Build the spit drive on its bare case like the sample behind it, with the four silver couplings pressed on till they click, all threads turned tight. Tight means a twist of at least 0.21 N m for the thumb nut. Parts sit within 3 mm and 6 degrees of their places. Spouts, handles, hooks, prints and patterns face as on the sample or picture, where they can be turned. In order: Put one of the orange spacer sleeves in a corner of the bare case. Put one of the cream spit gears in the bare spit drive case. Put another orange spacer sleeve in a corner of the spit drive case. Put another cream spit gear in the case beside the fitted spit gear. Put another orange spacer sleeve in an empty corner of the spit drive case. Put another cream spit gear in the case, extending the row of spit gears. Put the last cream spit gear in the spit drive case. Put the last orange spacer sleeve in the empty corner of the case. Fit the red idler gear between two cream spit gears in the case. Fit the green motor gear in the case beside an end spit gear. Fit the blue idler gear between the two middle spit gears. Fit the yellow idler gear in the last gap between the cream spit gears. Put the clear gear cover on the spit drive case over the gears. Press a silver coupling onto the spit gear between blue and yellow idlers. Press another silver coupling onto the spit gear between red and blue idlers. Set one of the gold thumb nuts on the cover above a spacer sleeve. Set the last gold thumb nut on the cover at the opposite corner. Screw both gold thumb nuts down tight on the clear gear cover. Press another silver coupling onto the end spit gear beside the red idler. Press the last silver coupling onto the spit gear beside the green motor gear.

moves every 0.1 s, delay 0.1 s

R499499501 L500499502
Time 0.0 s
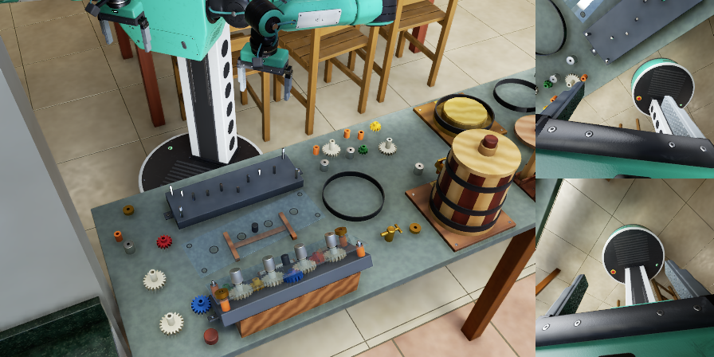C546 R404701564500600500406500533110e314660573 L499712523500600501406499534110e574676574

B502501504
L499499501 B508503514
R500500501 B515507528
B522510541
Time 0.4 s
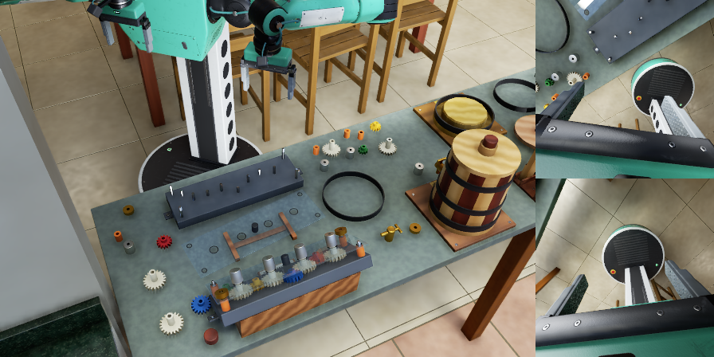C546 R406701561500600500405500531110e315660569 L503712523500600500405500531110e576676575

B528513552
B532516561
B535518567
B537518571
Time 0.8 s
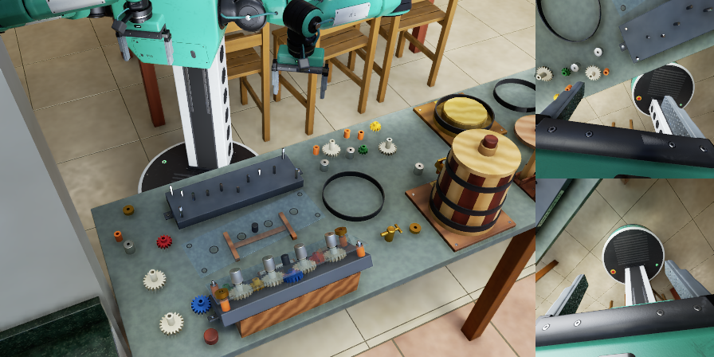C546 R424701544500600500401500514110e331661539 L525712522500600501401499514110e587676586

B538518572
B536518570
B533517565
L499498503 B530514557
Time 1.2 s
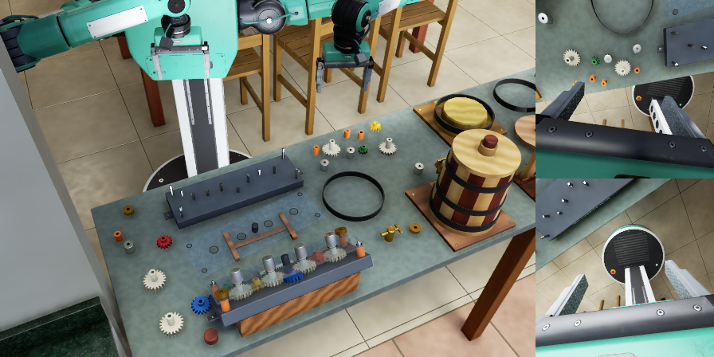C546 R452701525499600500401499490110e367660495 L556712529499600501401499490110e602676608

B525511546
B518508534
B511505521
B504502509
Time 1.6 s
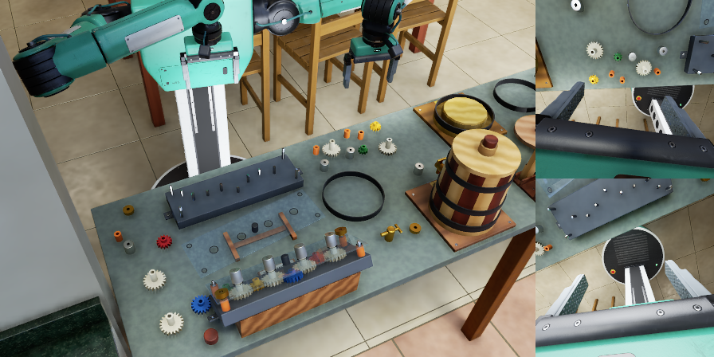C546 R467701519499600500402499479110e385660479 L569712534499600500402499479110e606676618

hold
hold
hold
hold
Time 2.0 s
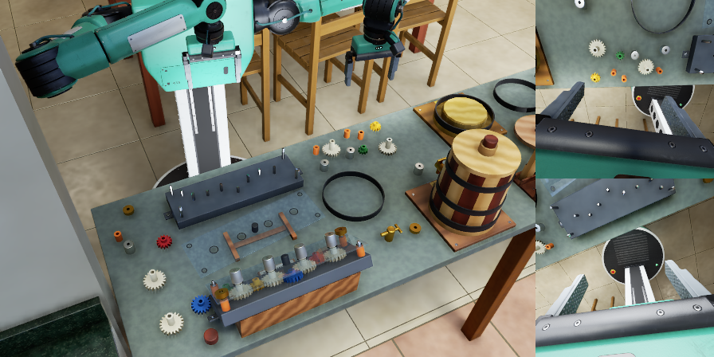C546 R466701520500600500402500478110e386660479 L569712535499600500402499479110e606676618

hold
hold
hold
R506506503501503500460 L503502502500500500460
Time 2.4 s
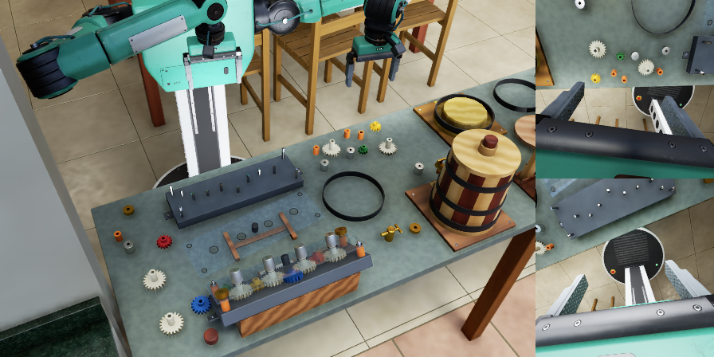C546 R467701520499600500402499479110e386660479 L569712535499600500402499479110e606676618

R515514504502507499460 L509506502500500500460
R525522506503509499460 L515510501500500500460
R530527508504510499460 L517513502500500500460
R533531508504511499464 L520516503500500500460e503563490
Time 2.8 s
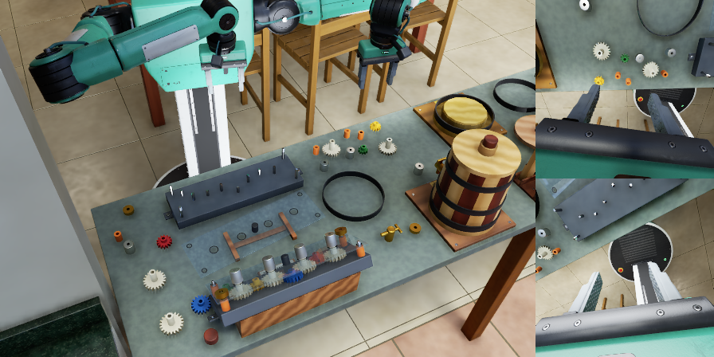C546 R475709521500600504401501489056e392663478 L574716535499600501402499479057e607685618

R535532509504511499500 L521519503e499555494
R536532509504512498500 L520523503500500499500e496535504
R535532509504513498500 L517526503e495524509
R534532509505513498500 L513528502e495519510
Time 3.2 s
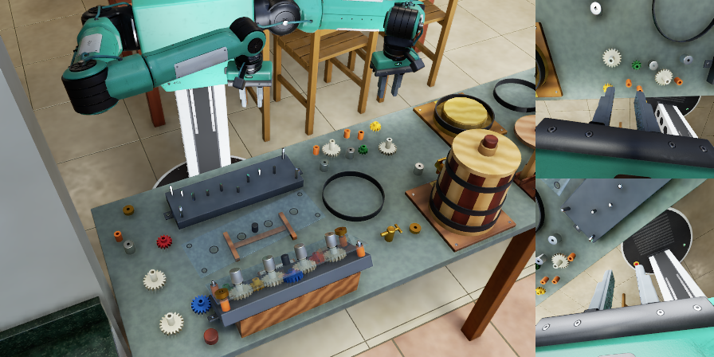C546 R494725525503599511401502510030e409672478 L585727536499600500402499478029e607711617

R535532509505513498500 L511529501e496510513
R536532508504513498500 L509530501e496506513
R536531509504513498500 L507530501e497501513
R536531509505513499500 L506531501e497500513
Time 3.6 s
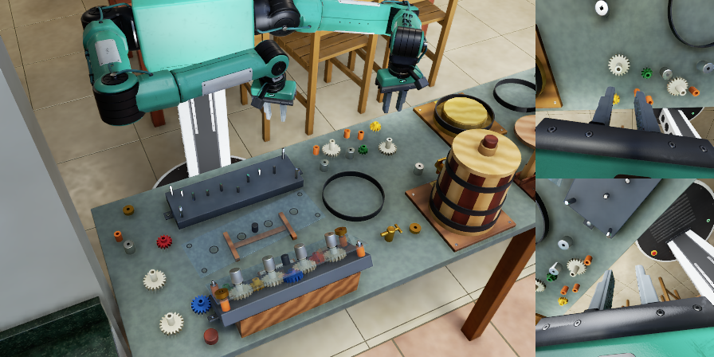C546 R508738528507598516404503528030e419679480 L589739537499600500402499478029e605715621

R536531508505513498500 L504531501
R536532508504512498500 L502530500
R535532508504511498500 L501529500
R532531508504511498500 L500526501
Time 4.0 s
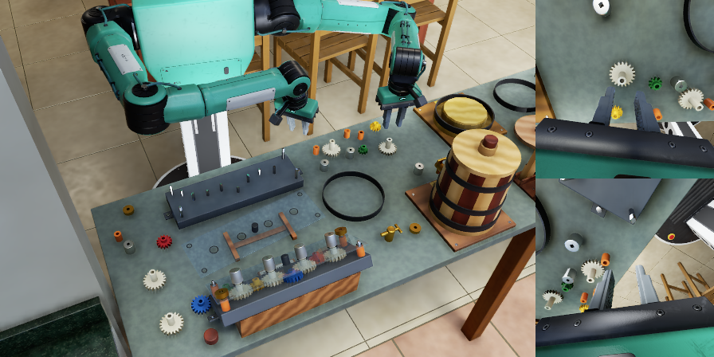C546 R527755532513597522412501547030e434692485 L591755537500600501402500478029e603718626

R528530506503511498500 L500521501
R519524504503509499500 L499515501
R510517502503508499500 L498510501
R503508501
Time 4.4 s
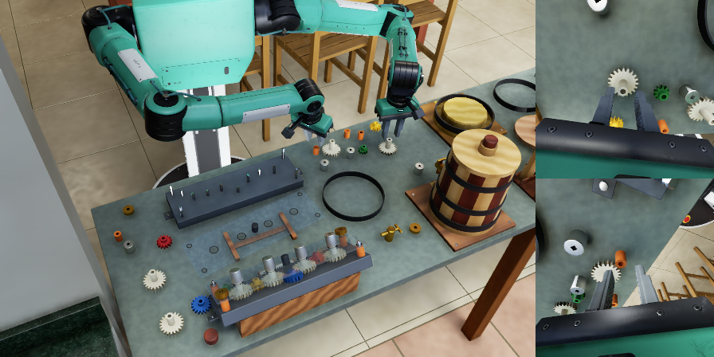C546 R536765534517595525419499558030e440699489 L592763537500600501402500478029e602720627

R500501501 L499500500
hold
hold
L499498501
hold
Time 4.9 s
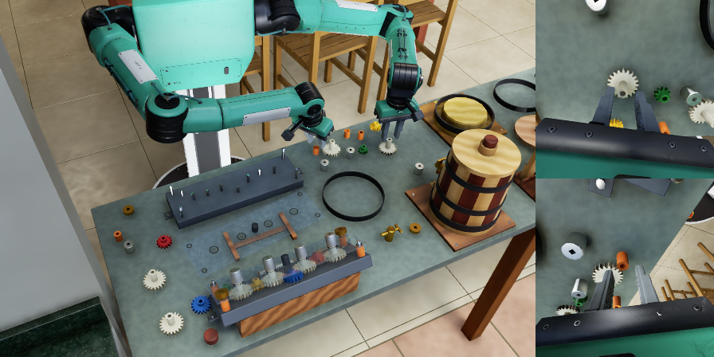C546 R536767534518595525420499560030e441701489 L592764537500600500402500478029e602720628

hold
R498498501
hold
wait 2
R499505500 L499506503
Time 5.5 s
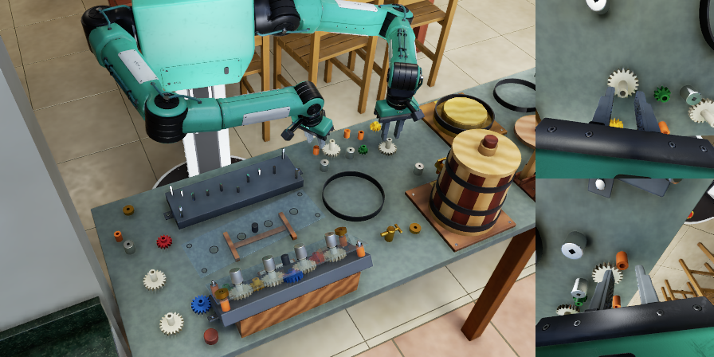C546 R536767534518595525420499560030e440701489 L592763537500600500402500478029e602720628

R500512499500500499500 L500514504
R500514500 L500517503
R499512500 L500515502
R499507501 L499508501
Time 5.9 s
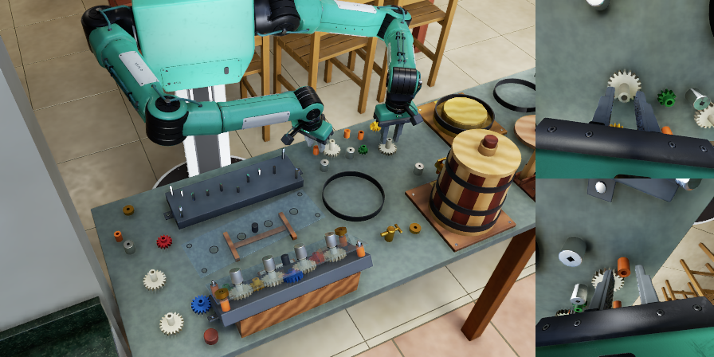C546 R536772534519595525420500560030e440704489 L592770538500600500402500478029e601723629

R499501501 L499501501499500500500
hold
hold
hold
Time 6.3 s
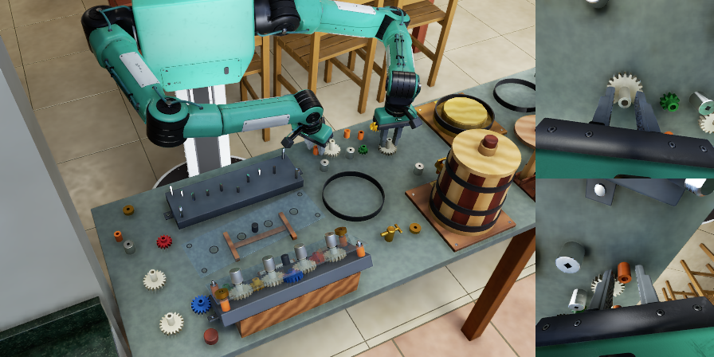C546 R536773534519595525420500560030e440705489 L592771538499600500402499478029e600724630

hold
hold
L498498501
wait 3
R499499501499500500469 L499498501500500500471
hold
hold
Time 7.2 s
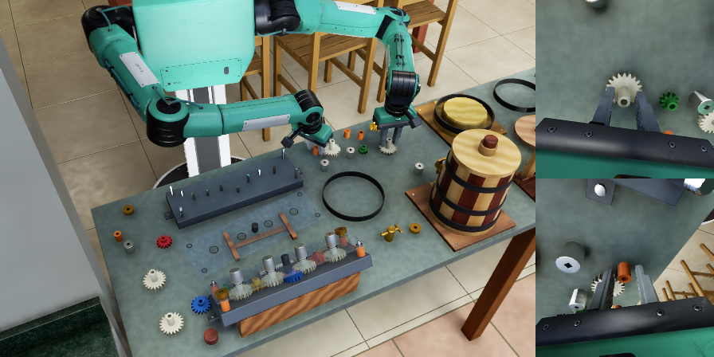C546 R537773534519595524420500560018e441704489 L592771538499600500402499478018e600724630

hold
hold
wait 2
Le498507498
Le496514497
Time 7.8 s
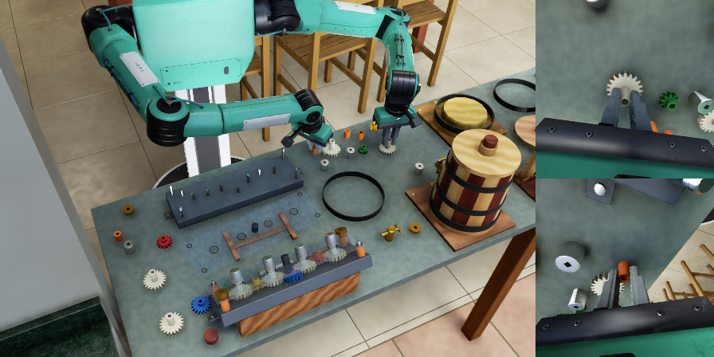C546 R536773534519595524420500560015e441704489 L592771538499600500402499478014e600724630

R499499500 Le494519497
R499491500 L499491501e495517495
R498481500 L498481501e498510493
R493471496500499500500 L489473498
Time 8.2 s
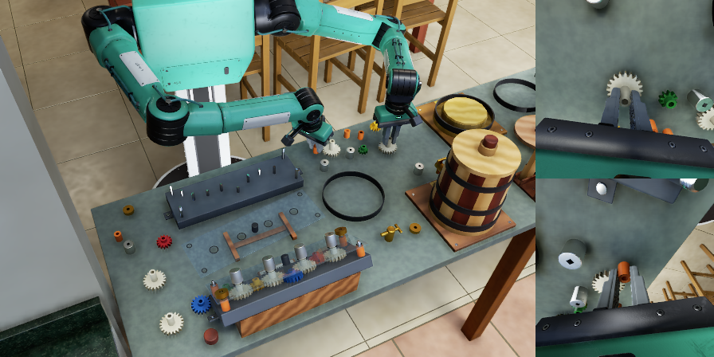C546 R537770533519595524420500560015e441703489 L592768538499600500402499478014e598731629

R485464488500496500500 L476469493
R475469479501493500500 L465474487
R467481470501492500500 L457484484500501500500
R467491470500492500500 L458491486
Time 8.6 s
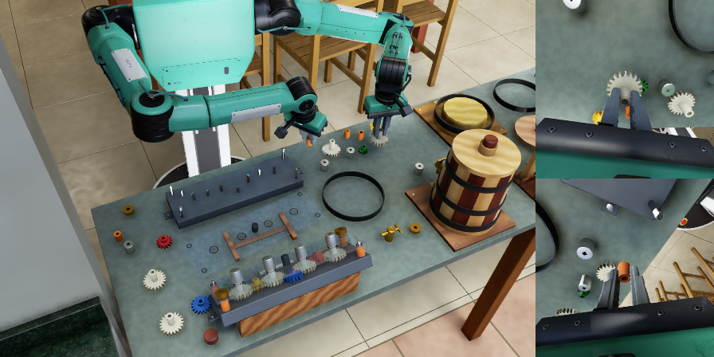C546 R529757526517595526416500554015e434697485 L580757533500600500402500479014e602725622

R471494474500493500500 L464494489500500501500e505498473
R474496477500493501500 L468496490e495531467
R472497475500492501500 L465496487e491541460
R465496469500491500500 L457495484e487541449
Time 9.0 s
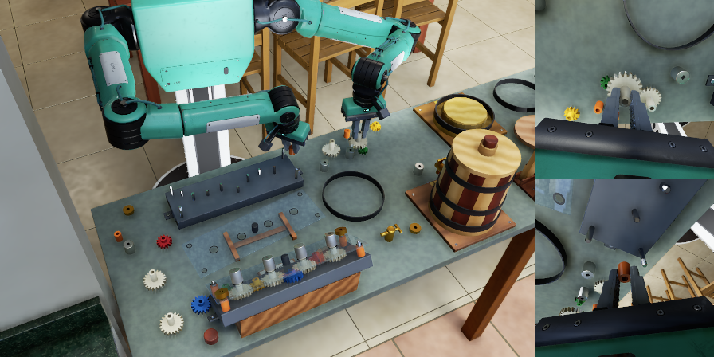C546 R514755513513595528410500543015e417696478 L562755527499600500402499479014e604727605

R459496466500489500500 L451494482e486532443
R457496466499488500500 L450493482e489514444
R457495468499488500500 L451493482e491500446
R457494469500488500500 L452493483e490495447
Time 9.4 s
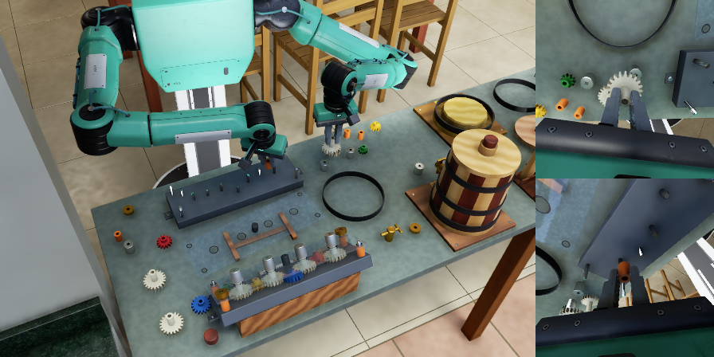C546 R498754499509595529404501529015e403696475 L543753520499600500402499479014e600736586

R456495470500488501500 L452494483500501500500e486494446
R454496471500487501500 L451494482e482494445
R454496472500487500500 L451494481e479494447
R453495473500488500500 L451494482e474495449
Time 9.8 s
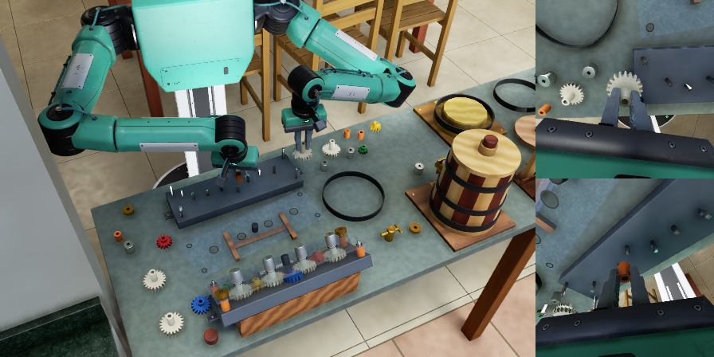C546 R478752486503595531400500509015e386695473 L521751511500600501402500480014e593733561

R452495474499489501500 L451494482e471496451
R452496475499489501500 L451494482499501500500e467496453
R454497475500490500500 L453497483e467496459
R456499476500491500500 L456503484e474488466
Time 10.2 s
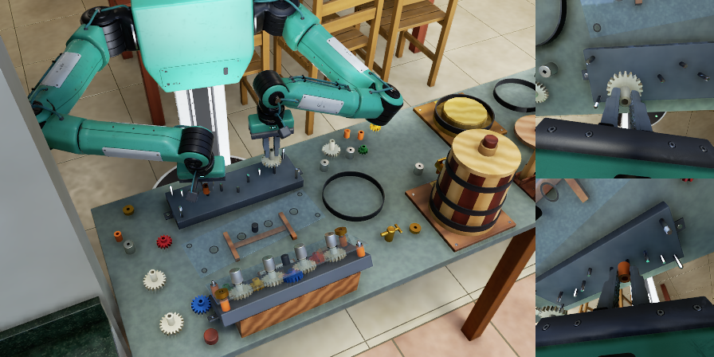C546 R457750474498595531400500492015e370694475 L500748503500600500402500481014e580731538

R463503481500491501500 L466510488e485480476
R475507488500492501500 L481514493e495483488
R488507494500494500500 L493512498e501491497
L499505500e503497501
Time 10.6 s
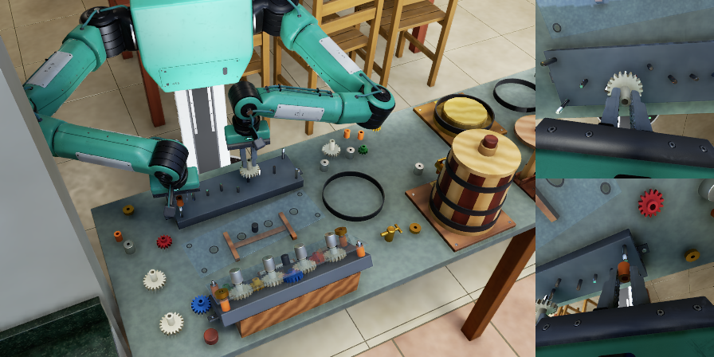C546 R443753467494595531402500480015e359695477 L487753498500600500402500481014e572724527

R500500501 Le502499501
hold
hold
hold
hold
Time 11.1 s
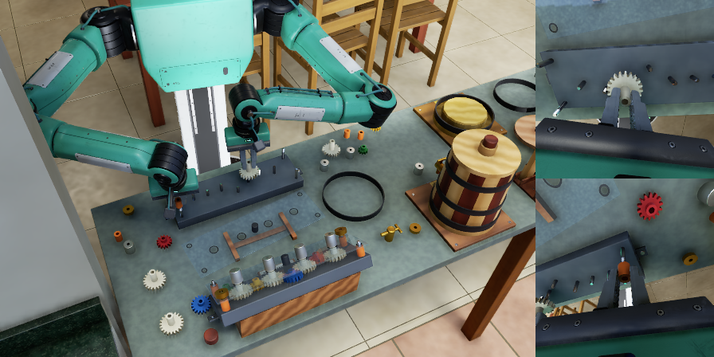C546 R443753467494595531402500478015e358695478 L487754498499600500402499481014e572723527

R501499501 L501500502
R502499501
hold
hold
hold
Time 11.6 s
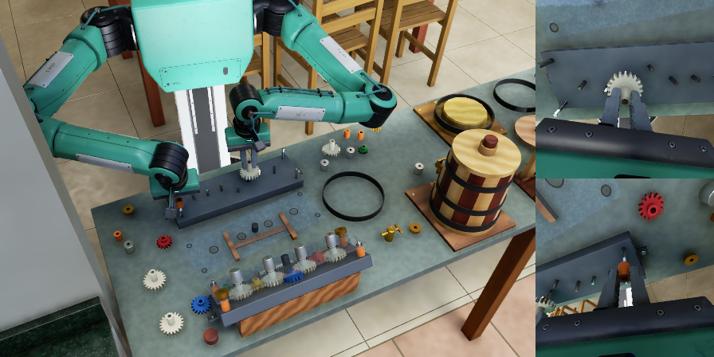C546 R443753467494595531402500478015e359695477 L487754498499600500402499481014e572723527

R499500503 L499500501e501495499
R498502504 L498500500e501493498
R498503503499500501500 L497500500499499501500e502492499
R499503502 Le502491499
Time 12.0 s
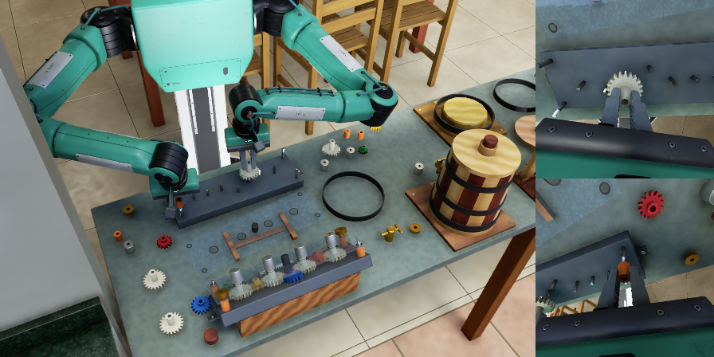C546 R443754467493595530402500478015e358696478 L486755498499600500402499481014e573721527

R500503501 L499501501500499501500e503492500
R500505501 L499502501e503493500
R500508501 L499502501e501492499
R500511501 L500502501e501492499
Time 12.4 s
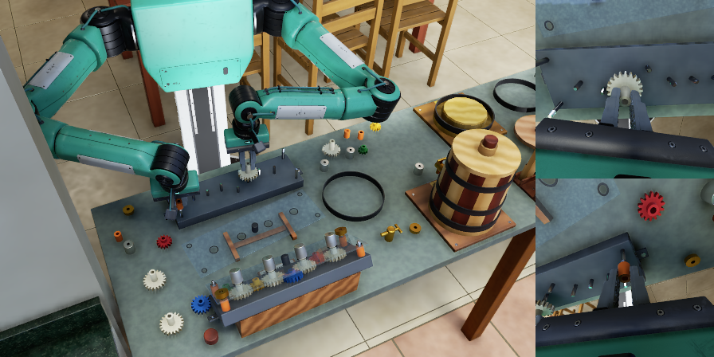C546 R443757467493595530402499478015e359697477 L486756498498600500402498480014e574717527

R500513501 L500501501
R500515501 L500501501
R500515501 L500502501
R499512501 L500503501
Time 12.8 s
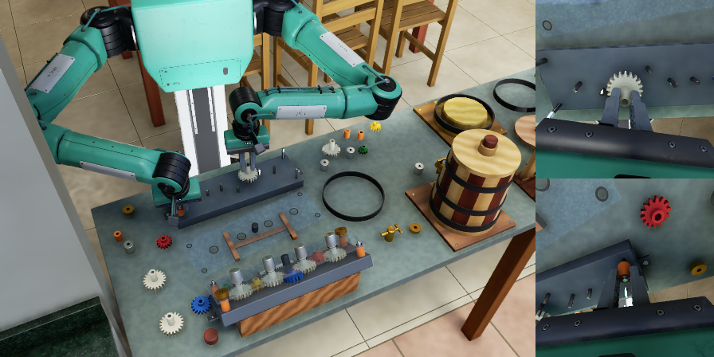C546 R443764467493595530402499478015e359700477 L486757498498600500402498480014e574716527

R499507501
hold
R500500501500500500500
hold
L500500500
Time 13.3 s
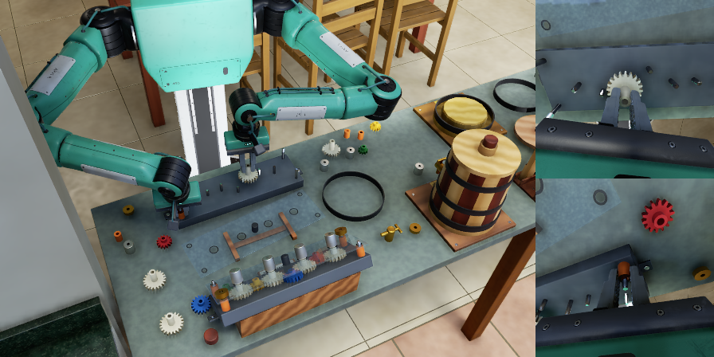C546 R443765467493595530402500478015e359701478 L486757498498600500402498480014e574716527

L500505501
L500510501
L500512501
L500511501
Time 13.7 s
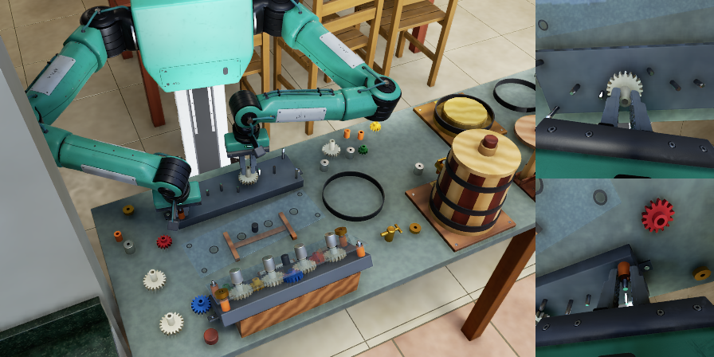C546 R443765467493595530402500478015e359701478 L486760498498600500402498480014e574718527

L500506501
hold
hold
R500500501500500500515 L500500501500500500517
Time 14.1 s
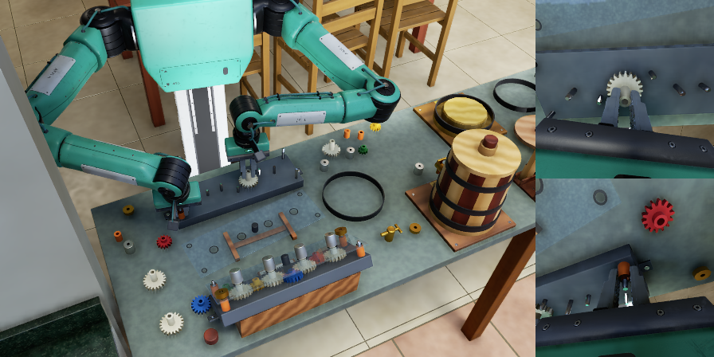C546 R443765467493595530402500478015e359701478 L486763498498600500402498480014e575719528

hold
hold
hold
R500495501 L500493502
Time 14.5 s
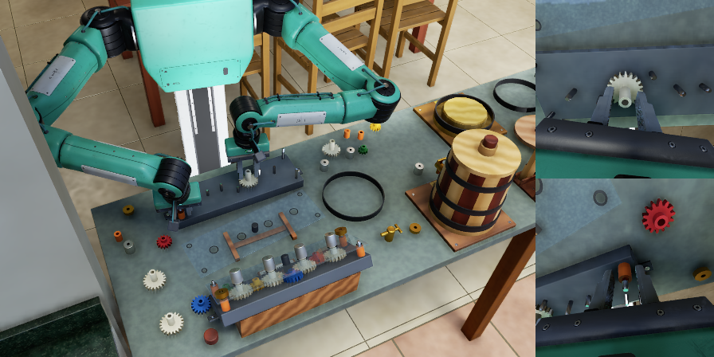C546 R443766467493595531402500478030e359701478 L486763498498600500402498480031e575719528

R500490499499501500500 L500483501
R502487493498503500500 L505473504
R504487483496505500500 L514468511500499500500e512479506
R507489474495506501500 L527475518500498500500e526471519
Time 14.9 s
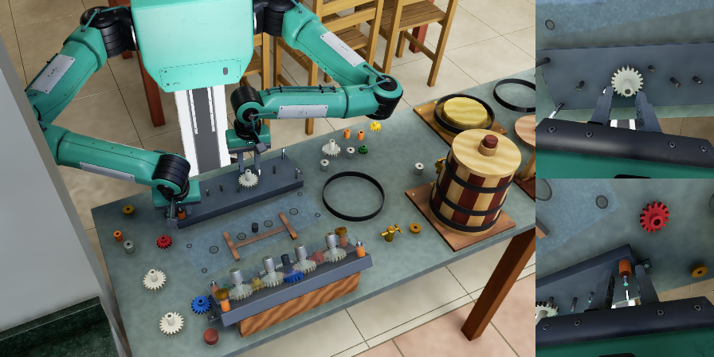C546 R443762465494596529402499481030e359700477 L488755500498600500402498480031e575716528

R509493468494507501500 L538489524500498500500e536478534
R509496465494508501500 L544501528500498500500e538493545
R508498464494509501500 L544506529500497500500e536498550
R508499463493509501500 L543508529501497500500
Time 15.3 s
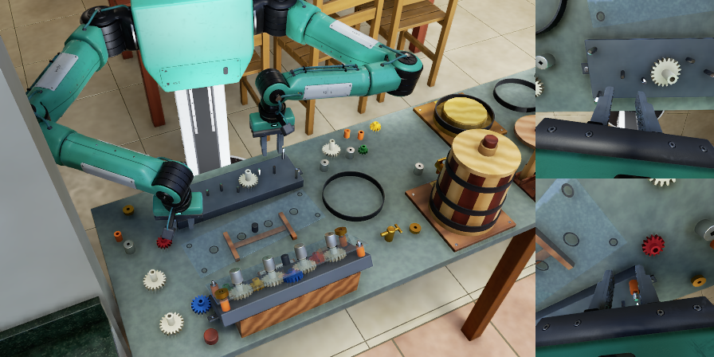C546 R447759450495598521400496493030e365697476 L505751510498600499403498477031e590708542

R506499463492510500500 L543508528501498500500
R503499462492510500500 L544508528500497500500
R501499462492510501500e518494497 L543508529500497500500
R500498462491510501500 L543508529501497500500
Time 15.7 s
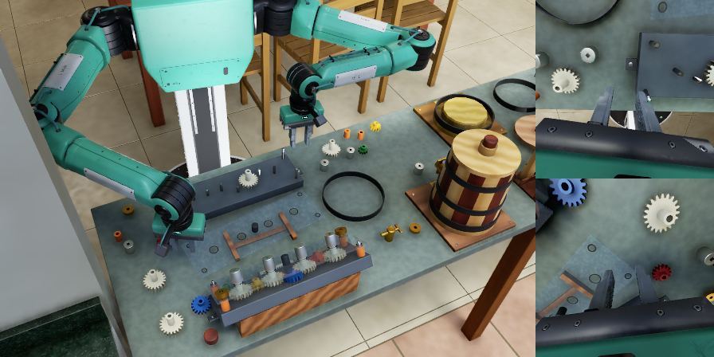C546 R449759432496599511400495509030e372696475 L525755522498600499404498472031e604706568

R499498462491510500500 L543507528501497500500
R495500462492510501500 L543507528500497499500
R494499463492510501500 L543507527500497499500
R493499463492509500500 L543508527500497500500
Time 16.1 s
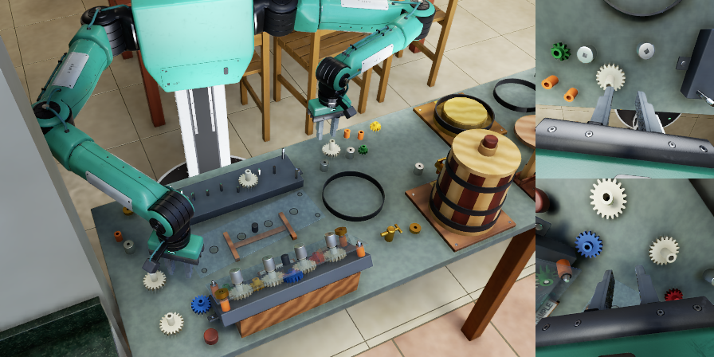C546 R448759415495600500403495525030e378694474 L545759534499600500405499468031e609701599

R492500463493509500500 L542508528500497500500
R492503466493509501500 L541508527500497500500
R493505471493508501500 L540510525500497500500
R495506478494507501500 L532512521
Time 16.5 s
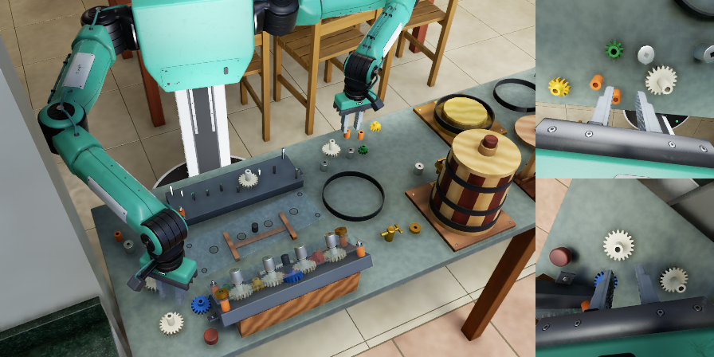C546 R445760399493599490408498538030e386695473 L565763546498600500407498464031e606691627

R496507487495506500500 L520513514500498499500
R498506494496504500500 L510510508
R498503498498502500500 L503504503
hold
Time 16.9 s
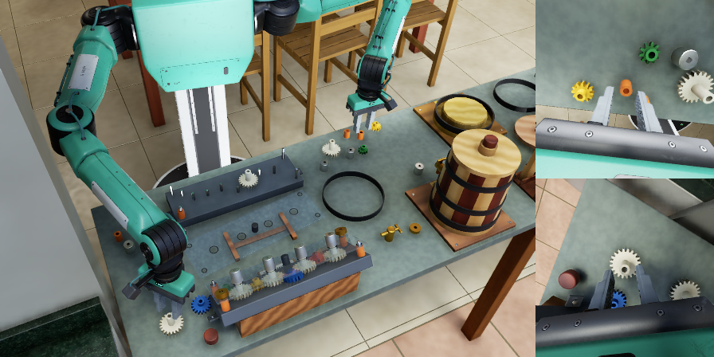C546 R444763394492598485411500546030e390697473 L573768551499600500407499462031e602686636

hold
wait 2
R498499501
R497499501 L498498500
L497498500
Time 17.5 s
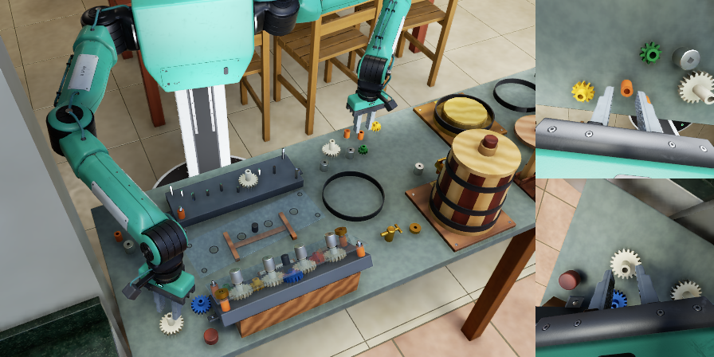C546 R444763394492598484411500546030e390697473 L573768551499600500408499462031e602686636

hold
hold
hold
R499507500 L499505499
R499515500 L499511499
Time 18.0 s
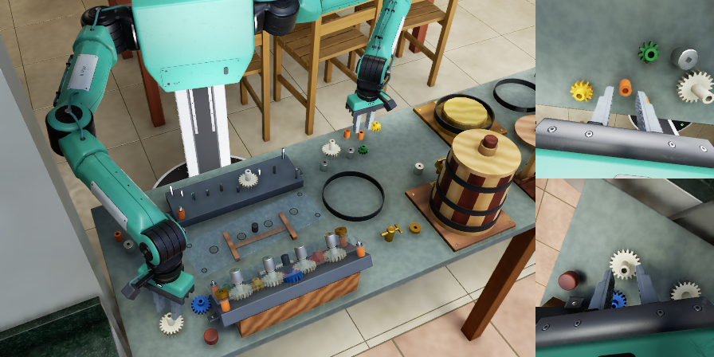C546 R444763394492598484411500546030e390697473 L573768551499600500408499462031e603686635

R499517500 L499512499
R499515500500501500500 L499510500500500499500
R499508501 L499505501
R499502502500500500500
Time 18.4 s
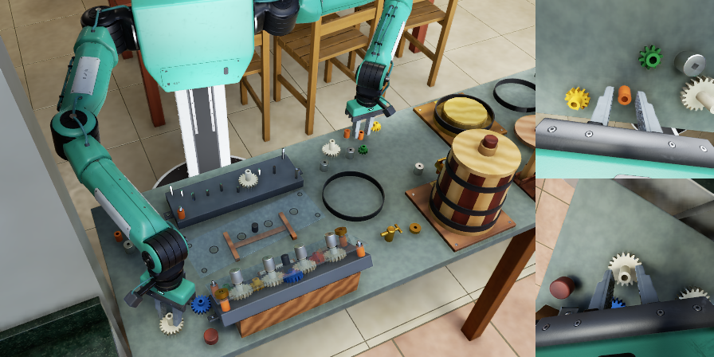C546 R444770393492598485411499546030e391701474 L573774550500600500408500462031e604687633

hold
hold
R499499501500500500469 L499499500500500500469
hold
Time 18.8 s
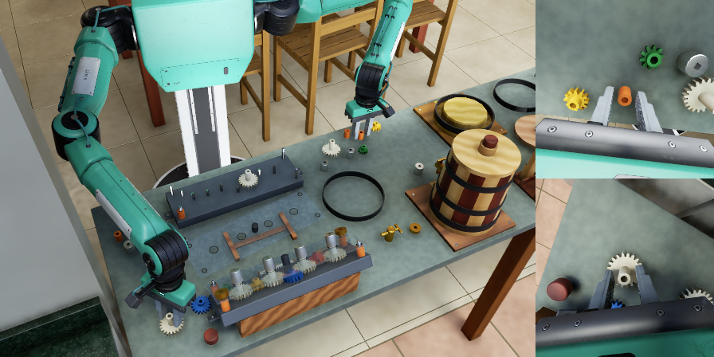C546 R444771393491598485411499546029e391701474 L573774550500600500408500462028e604687633

L499499501
hold
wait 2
R499497502 L499498501
R500489505500499500500 L499491501
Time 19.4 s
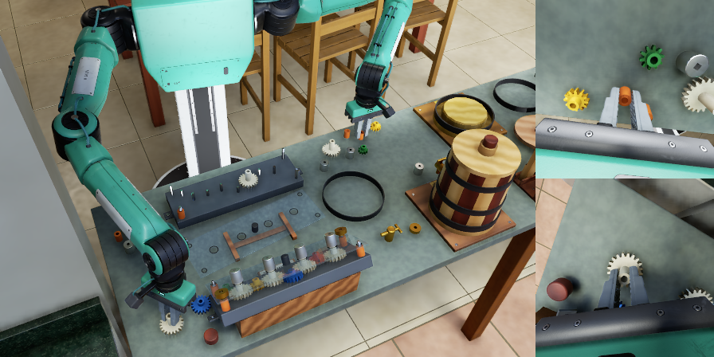C546 R444771393491598485411499546014e392701474 L573774550499600500408500462016e604687633

R501481511500497500500 L498483499
R504480527500495500500 L491478493500501500500
R508483542500493500500 L483477486500502500500
R510488549500492500500 L475480478500502500500
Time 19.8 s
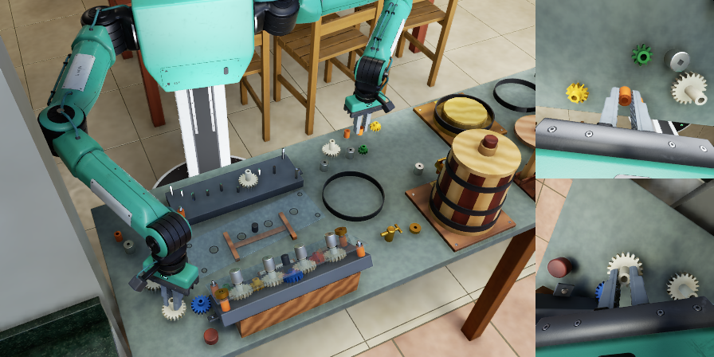C546 R447763405492598483408499539014e381695473 L569765547499600500407499463016e604688631

R511491552501492499500 L471485474500503500500
R512492552501491499500 L470489472500503500500
R512491552501490500500 L469491472500503500500
R511491553501490500500 L468491472500503500500
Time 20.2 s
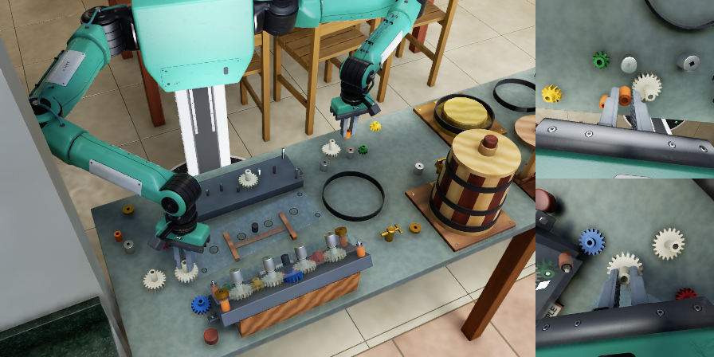C546 R452759424495598483404500528014e373692474 L558760536499600500406499467016e608695617

R511492554501490500500 L469491472500503500500e502515445
R511492554501490500500 L469491472500503500500e499514446
R512492553501490500500 L469491472499503500500e495514447
R512492553500490500500 L468492472499503500500e492513447
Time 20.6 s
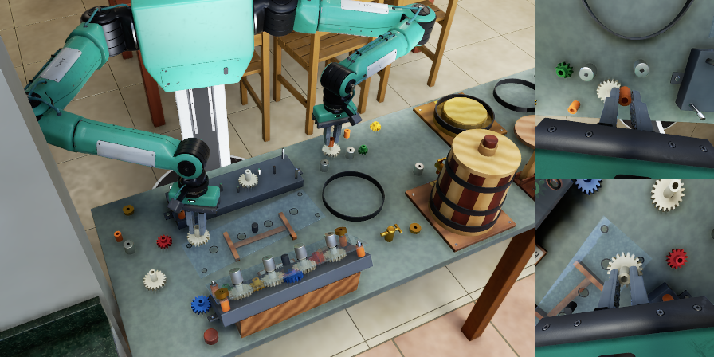C546 R457756447497598482401500513014e369689475 L544757523499600500404499471016e609702594

R512492553500490500500 L469492471500503500500e489509446
R512491553501490500500 L469492472500503500500
R512492553501490500500e514492499 L469493473
R512494551500491500500 L471495474499502500500
